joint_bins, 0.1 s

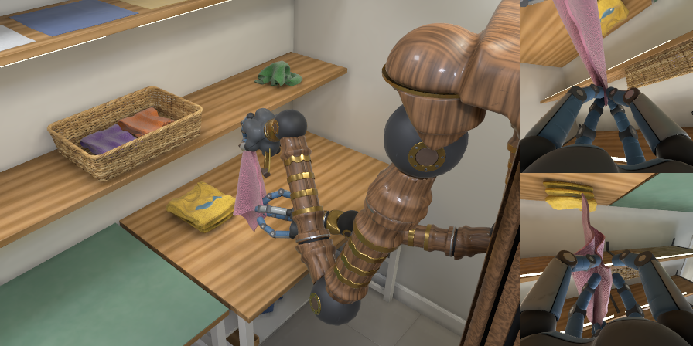R joints 17 -16 -36 96 -21 -2 -34, 653 34 232, 94 31 -14, -13 70 70, 36, tips 0 -28 179, 28 0 179, 0 28 179, -28 0 179. L joints 32 13 -55 128 3 -77 -55, 709 27 474, 80 -29 -53, 10 93 -36, 0, tips 0 11 180, 14 -2 179, 3 -9 182, -10 2 181. Torso joints 580. Base. Camera -220 915 1196, 59 -59 -55, -72 -70 -3

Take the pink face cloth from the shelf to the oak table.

128 128 128 129 128 127 128 35 128 130 128 126 128 128 128 127 128 130 128 128 128 128 128 128 128 128 128 0 128 128 128 128 128 128 128 128 128 128 128 128 128 128 128 128
